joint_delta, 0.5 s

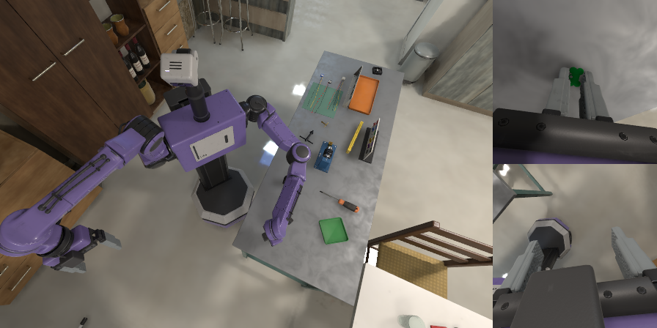R joints 159 -13 -64 81 79 -121 -19, 411 -458 458, 20 8 -98, 9 -99 -7, 94. L joints 77 18 94 73 45 104 106, 563 51 12, 0 0 -100, 99 -11 0, 18. Torso joints 747. Base. Camera 660 -125 1119, -40 21 -89, 49 87 -1

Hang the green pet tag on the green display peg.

R499501500498500500501500 L371611665546659359426499 B500500500
